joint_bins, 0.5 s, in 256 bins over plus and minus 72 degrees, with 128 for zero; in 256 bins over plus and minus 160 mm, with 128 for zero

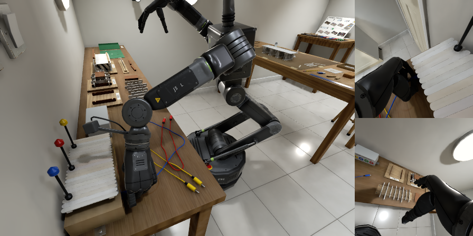R joints 134 7 -80 92 -91 100 -95, 430 70 322, 0 0 -100, 100 0 0, 96, tips 15 -12 123, 21 106 124, 4 106 125, -13 107 122, -28 104 102. L joints -47 119 18 57 96 -57 106, 495 718 22, 28 -8 -96, 30 -94 17, 0, tips 16 -37 106, 18 -57 109, 6 -45 63, -10 -43 56, -22 -42 51. Torso joints 185. Base. Camera 396 988 450, -8 -82 -57, -100 8 2

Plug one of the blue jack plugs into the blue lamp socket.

128 128 128 128 128 128 128 255 128 128 128 128 128 128 128 128 128 128 128 128 128 128 128 131 126 126 131 126 128 129 0 128 128 128 128 128 128 128 128 128 128 128 128 128 128 128 128 128 128 128
